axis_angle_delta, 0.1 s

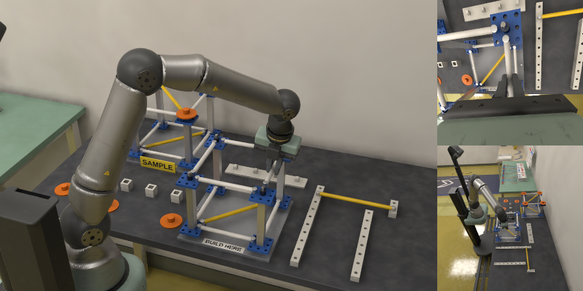R 421 -339 212, 17 13 -98, 1 -99 -13, 11. Base. Camera -714 -633 1032, 78 31 -54, 36 -93 -2

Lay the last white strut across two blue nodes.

position: 0.0 0.0 -0.6; rotation: 0.00 1.00 -0.02 0.4; gripper: 0.0
base: 0.0 0.0 0.0
